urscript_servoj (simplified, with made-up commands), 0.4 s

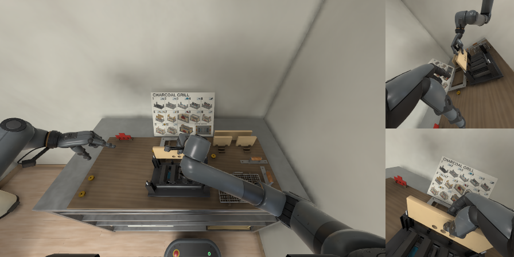R joints 28 24 -57 119 4 -80 77, 490 65 192, 5 31 -95, 100 1 6, 8, tips 17 35 123, 25 59 124, 6 59 123, -14 42 57. L joints -11 64 20 103 117 -77 -65, 458 403 230, 14 -29 -95, -40 86 -32, 71, tips 17 13 122, 29 -105 124, 6 -44 75, -13 -40 66. Torso joints 778. Base. Head 0 45. Camera 132 0 695, 71 0 -71, 0 -100 0
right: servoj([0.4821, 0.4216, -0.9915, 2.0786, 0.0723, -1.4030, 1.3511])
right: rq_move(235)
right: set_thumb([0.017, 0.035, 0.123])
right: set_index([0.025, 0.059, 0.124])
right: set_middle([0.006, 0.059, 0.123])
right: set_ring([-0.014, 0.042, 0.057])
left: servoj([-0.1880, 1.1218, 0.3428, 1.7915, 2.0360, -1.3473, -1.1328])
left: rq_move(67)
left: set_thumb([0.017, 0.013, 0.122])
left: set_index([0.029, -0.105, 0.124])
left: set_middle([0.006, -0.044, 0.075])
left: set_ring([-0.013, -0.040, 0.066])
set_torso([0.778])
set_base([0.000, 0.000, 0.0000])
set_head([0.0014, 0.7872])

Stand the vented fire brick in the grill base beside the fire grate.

right: servoj([0.4702, 0.4243, -0.9996, 2.0681, 0.0602, -1.3838, 1.3536])
right: rq_move(255)
right: set_thumb([0.021, 0.068, 0.108])
right: set_index([0.024, 0.043, 0.117])
right: set_middle([0.006, 0.043, 0.114])
right: set_ring([-0.013, 0.042, 0.057])
left: servoj([-0.1888, 1.1216, 0.3435, 1.7919, 2.0362, -1.3473, -1.1331])
left: rq_move(68)
left: set_thumb([0.017, 0.012, 0.122])
left: set_middle([0.006, -0.044, 0.074])
set_base([0.000, 0.000, -0.0002])
set_head([0.0017, 0.7890])
